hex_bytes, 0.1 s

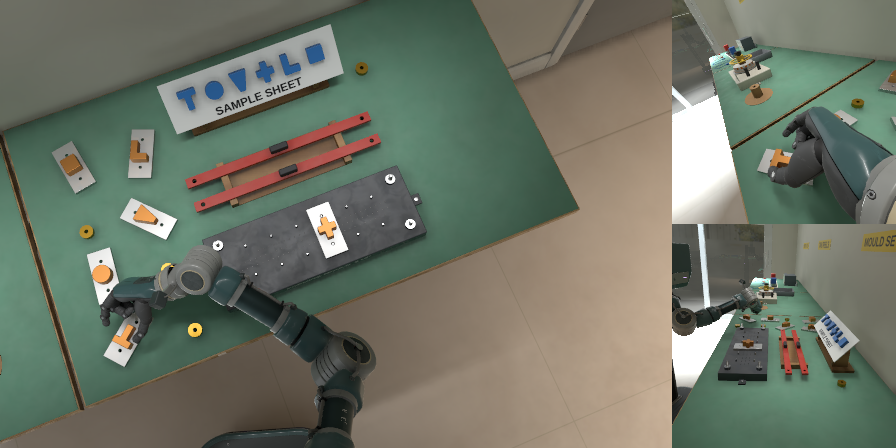R -419 1415 187, -36 64 -68, -89 -1 46, 35, tips 15 12 124, 15 81 126, 6 44 74, -10 40 66, -22 39 59. Base. Camera 1485, 0 96 27, 100 0 0

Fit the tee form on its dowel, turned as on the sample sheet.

7F0803818800800800A1C800800800800800800800800800800800800800800800800800800
